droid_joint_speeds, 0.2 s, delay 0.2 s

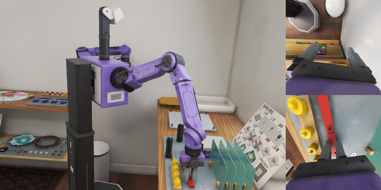R joints 148 51 -70 92 39 -41 28, 132 -704 22, 0 0 -100, 87 -49 0, 19. L joints 168 82 24 125 -38 -117 32, 388 352 232, 0 0 -100, 71 71 0, 94. Torso joints 745. Base. Camera -562 -1345 666, 53 80 -29, 84 -54 5

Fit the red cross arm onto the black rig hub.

[0.18, -0.39, -0.25, 0.19, 0.07, -0.28, 0.08, 1.00, 0.00, 0.01, 0.00, 0.00, 0.00, -0.01, 0.00, 0.00, 0.000, 0.000, 0.000, 0.00]
